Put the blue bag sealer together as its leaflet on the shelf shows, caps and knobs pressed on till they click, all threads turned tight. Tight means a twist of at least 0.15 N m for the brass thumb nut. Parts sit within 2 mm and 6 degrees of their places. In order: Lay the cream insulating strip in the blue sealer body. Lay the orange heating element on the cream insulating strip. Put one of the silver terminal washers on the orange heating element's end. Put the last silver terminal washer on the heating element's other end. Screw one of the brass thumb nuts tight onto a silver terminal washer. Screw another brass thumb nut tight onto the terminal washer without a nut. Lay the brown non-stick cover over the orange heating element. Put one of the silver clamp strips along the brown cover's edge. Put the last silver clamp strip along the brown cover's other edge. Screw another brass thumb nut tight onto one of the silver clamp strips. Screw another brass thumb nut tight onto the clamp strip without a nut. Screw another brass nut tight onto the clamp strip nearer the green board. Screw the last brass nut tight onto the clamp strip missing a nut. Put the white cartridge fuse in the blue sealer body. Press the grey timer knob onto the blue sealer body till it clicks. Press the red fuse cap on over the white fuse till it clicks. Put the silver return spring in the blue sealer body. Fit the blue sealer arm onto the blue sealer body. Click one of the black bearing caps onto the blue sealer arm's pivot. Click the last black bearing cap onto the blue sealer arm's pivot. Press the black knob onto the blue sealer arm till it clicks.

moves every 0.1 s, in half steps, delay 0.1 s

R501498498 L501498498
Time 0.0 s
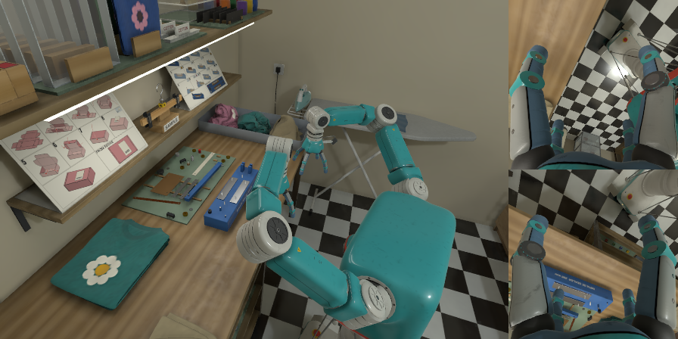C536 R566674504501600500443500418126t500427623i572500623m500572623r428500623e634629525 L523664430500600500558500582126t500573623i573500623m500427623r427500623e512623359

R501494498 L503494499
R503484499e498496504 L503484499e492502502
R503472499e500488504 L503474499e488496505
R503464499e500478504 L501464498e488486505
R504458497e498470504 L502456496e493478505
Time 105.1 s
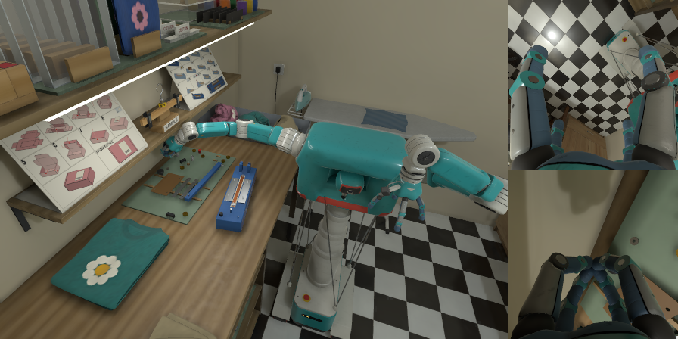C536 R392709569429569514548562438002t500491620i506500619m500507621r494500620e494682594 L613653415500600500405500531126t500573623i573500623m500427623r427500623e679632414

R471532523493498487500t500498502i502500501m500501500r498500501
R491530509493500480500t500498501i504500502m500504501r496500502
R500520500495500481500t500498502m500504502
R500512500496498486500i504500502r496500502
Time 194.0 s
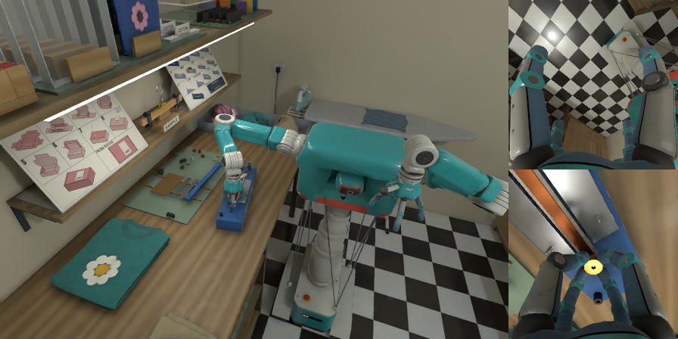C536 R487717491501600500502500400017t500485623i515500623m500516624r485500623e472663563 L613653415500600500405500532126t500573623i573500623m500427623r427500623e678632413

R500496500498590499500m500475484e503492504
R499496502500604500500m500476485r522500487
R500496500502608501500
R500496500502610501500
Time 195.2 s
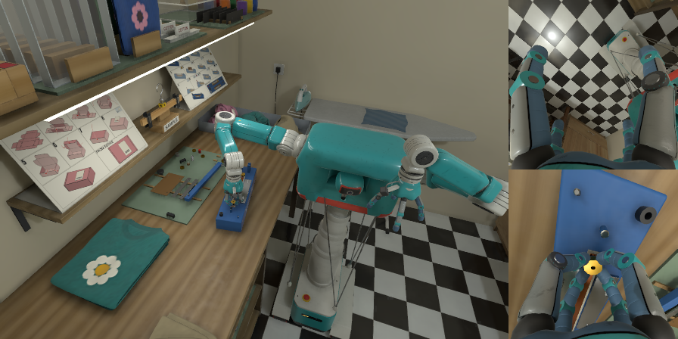C536 R487717491499600500427499569015t500486623i514500623m500515623r485500622e472660562 L613653415500600500405500532126t500573623i573500623m500427623r427500623e678633413

R499496502502610501500
R501496503502610501500
R499496502500610500500
R499496502500610500500
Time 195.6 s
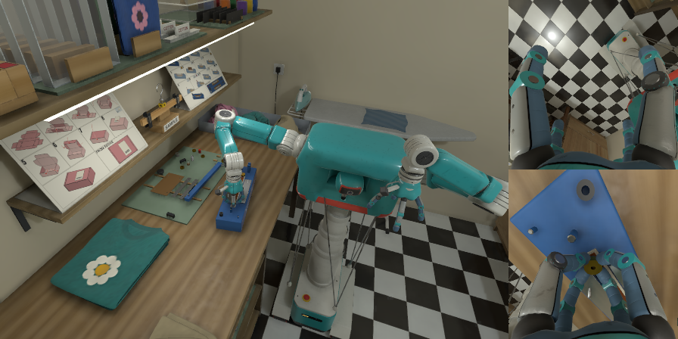C536 R487717491499600502502498600015t500486623i514500623m500515623r485500623e472657561 L613653415500600500405500532126t500573623i573500623m500427623r427500623e678632413

R501496503500610500500e502490496
R502496501500610500500
R500496500500610500500
R499496502500610500500
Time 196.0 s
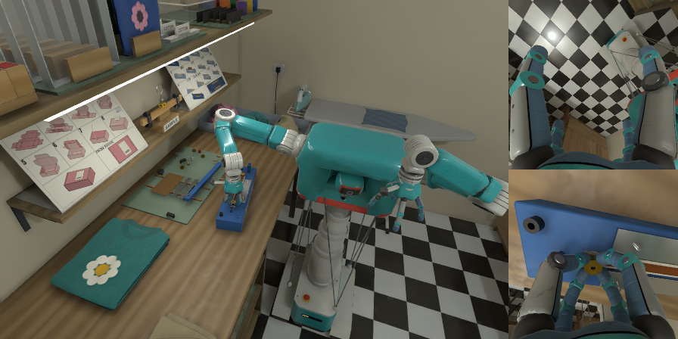C536 R487717491500600502575498566015t500486623i514500623m500515623r485500623e472656561 L613653415500600500405500532126t500573623i573500623m500427623r427500623e678633413

R499496502500610500500
R500496500500610500500
R500496500502610501500e500492496
R500496500500610500500
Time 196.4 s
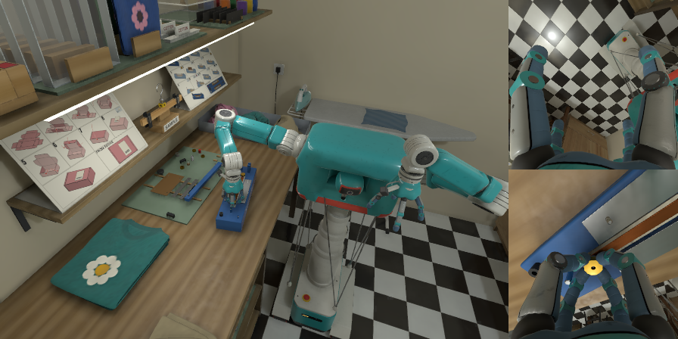C536 R487717491501600502599499489015t500486623i514500623m500515623r485500623e472657562 L613653415500600500405500532126t500573623i573500623m500427623r427500623e678633414

R500496500500610500500e502494505
R499496502500600500500t500509495i487500493m500486493r513500493
R500496500500582500500t500501500i499500500m500498500r501500500
R500496500500544500500t500499500i501500500m500501500r499500500
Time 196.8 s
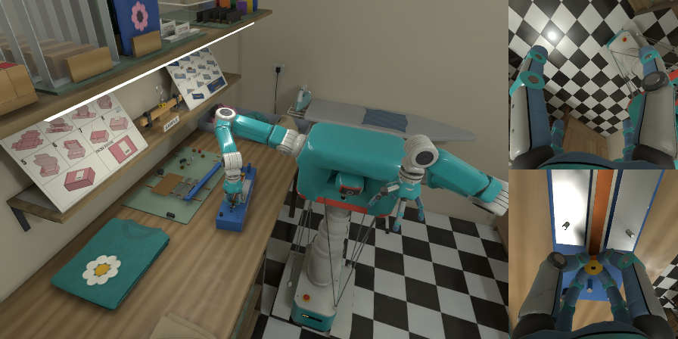C536 R487717491502600501563500423016t500485623i515500623m500515623r485500623e472655562 L613653415500600500405500532126t500573623i573500623m500427623r427500623e678633413

R499496502500490500500t500498500i502500500m500502500r497500500
R501498503500444500500t500497499i503500499m500503499r496500499
R502498501500412500500t500493499i506500499m500507499r493500499
R502498501500394500500t500493500i507500499m500508499r494500500
